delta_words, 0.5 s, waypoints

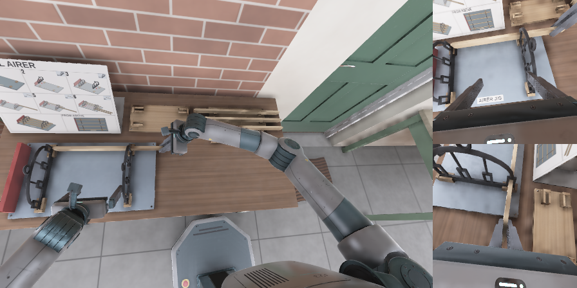R -80 852 302, -48 88 -3, -8 0 100, 11. L -278 794 108, -4 87 50, 100 0 8, 128. Base. Camera 1755, 17 92 37, 98 -18 0

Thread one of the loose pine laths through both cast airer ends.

R left 11 near 1 tipaway 0 close 11 L up 1 B500500500
